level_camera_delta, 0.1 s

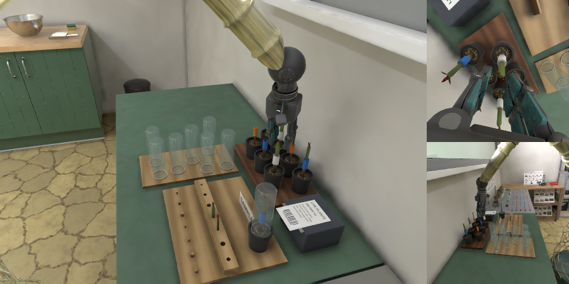R 200 457 719, 12 98 19, -85 0 53, 33. Base. Camera 644, 1 55 83, 100 -1 0

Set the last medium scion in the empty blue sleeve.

R494463491500500500500 B500500500
